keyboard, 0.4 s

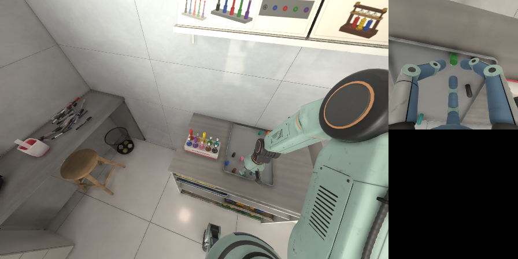R 291 705 253, 0 100 0, -81 0 59, 30, tips 0 -23 146, 20 11 146, -20 12 147. Base. Camera 787, 0 79 61, 100 0 0

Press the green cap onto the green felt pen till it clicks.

> f31
